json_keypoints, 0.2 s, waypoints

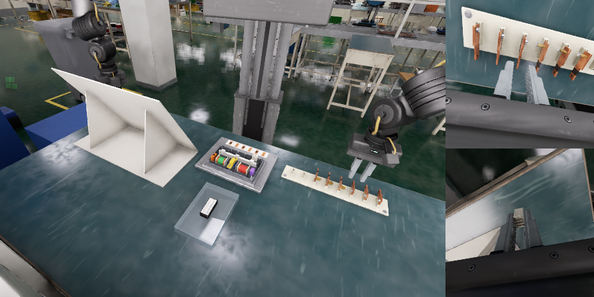R 142 -573 62, 0 0 -100, -90 44 0, 13. L 295 357 59, 0 0 -100, -20 -98 0, 20. Base. Camera 837 92 502, -75 -20 -62, -29 96 3
{"right": {"points": [142.0, -573.0, 181.9, 156.7, -580.1, 61.9, 126.6, -565.5, 62.0]}, "left": {"points": [295.5, 356.2, 179.2, 291.4, 337.1, 59.1, 299.3, 376.4, 59.3]}, "base": [0.0, 0.0, 0.000]}

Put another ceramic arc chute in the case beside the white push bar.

{"right": {"points": [148.6, -542.1, 212.8, 157.6, -546.2, 92.8, 139.0, -537.7, 92.8]}, "left": {"points": [295.3, 356.7, 179.0, 291.3, 337.6, 59.0, 299.2, 376.9, 59.1]}, "base": [0.1, 0.0, 0.000]}
